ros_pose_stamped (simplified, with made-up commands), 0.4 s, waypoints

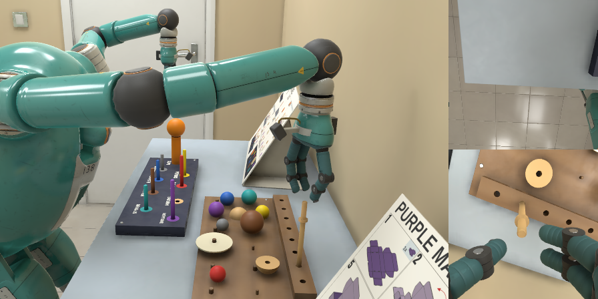R 639 -303 186, 0 1 -100, -41 91 1, 28, tips 0 -23 146, 12 22 147, -12 22 147. L 283 460 216, 0 0 -100, 0 -100 0, 126, tips 0 75 145, 12 -74 147, -12 -74 147. Base. Camera 482 -1042 508, 0 95 -32, 100 1 3
right_pose: {position: {x: 0.6385, y: -0.3031, z: 0.1860}, orientation: {x: 0.211, y: -0.977, z: -0.003, w: 0.000}}
right_gripper: {position: 0.0281}
right_thumb: {thumb_x: 0.0000, thumb_y: -0.0232, thumb_z: 0.1457}
right_index: {index_x: 0.0115, index_y: 0.0216, index_z: 0.1470}
right_middle: {middle_x: -0.0115, middle_y: 0.0225, middle_z: 0.1467}
left_pose: {position: {x: 0.2828, y: 0.4598, z: 0.2161}, orientation: {x: 1.000, y: 0.000, z: 0.000, w: 0.000}}
left_gripper: {position: 0.1261}
left_thumb: {thumb_x: 0.0000, thumb_y: 0.0751, thumb_z: 0.1454}
left_index: {index_x: 0.0115, index_y: -0.0741, index_z: 0.1465}
left_middle: {middle_x: -0.0115, middle_y: -0.0741, middle_z: 0.1465}
base: {forward: 0.0000, left: 0.0000, turn_left: 0.000}

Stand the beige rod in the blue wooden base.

right_pose: {position: {x: 0.6407, y: -0.3038, z: 0.1457}, orientation: {x: 0.211, y: -0.978, z: -0.002, w: 0.000}}
right_gripper: {position: 0.0284}
right_thumb: {thumb_x: 0.0000, thumb_y: -0.0240, thumb_z: 0.1458}
right_index: {index_x: 0.0115, index_y: 0.0218, index_z: 0.1469}
right_middle: {middle_x: -0.0115, middle_y: 0.0220, middle_z: 0.1473}
left_pose: {position: {x: 0.2829, y: 0.4599, z: 0.2160}, orientation: {x: 1.000, y: 0.000, z: 0.000, w: 0.000}}
